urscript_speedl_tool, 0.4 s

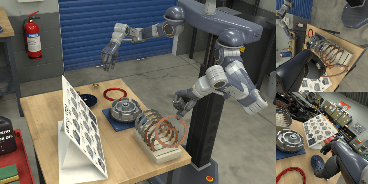R -114 764 1473, -12 95 -28, -37 -31 -88, 60, tips 15 10 125, 24 84 125, 6 84 126, -10 40 66, -22 39 59. L 207 728 1001, -44 81 -38, 29 -27 -92, 0, tips 14 -41 124, 17 -53 125, 6 -45 63, -10 -43 56, -22 -42 51. Base. Camera 950, 3 53 85, 100 -5 0

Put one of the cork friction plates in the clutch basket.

speedl(in_tool([0.000, 0.000, 0.000, 0.00, 0.00, 0.00]), a=5) # right
rq_move(96) # right
set_thumb([0.000, 0.000, 0.000]) # right
set_index([0.000, 0.000, 0.000]) # right
set_middle([0.000, 0.000, 0.000]) # right
set_ring([0.000, 0.000, 0.000]) # right
set_little([0.000, 0.000, 0.000]) # right
speedl(in_tool([-0.055, -0.087, -0.065, -0.42, -0.53, 0.75]), a=5) # left
rq_move(255) # left
set_thumb([0.000, 0.000, 0.000]) # left
set_index([0.000, 0.000, 0.000]) # left
set_middle([0.000, 0.000, 0.000]) # left
set_ring([0.000, 0.000, 0.000]) # left
set_little([0.000, 0.000, 0.000]) # left
set_base([0.000, 0.000, 0.000])
